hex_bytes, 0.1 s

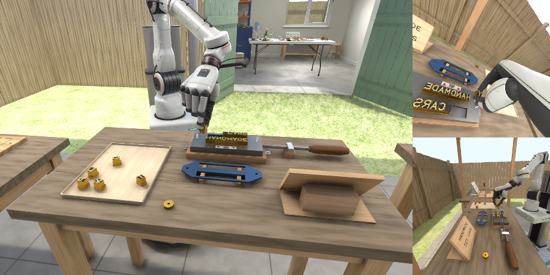R -10 331 715, -7 99 -14, -39 -15 -91, 5, tips 21 49 176, 22 86 178, 9 63 89, -14 61 80, -31 59 72. Base. Camera 1294, 0 47 88, 100 1 0

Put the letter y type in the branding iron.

88C75E7F87E881C722FFF800800800800800800800800800800800800800800800800800800
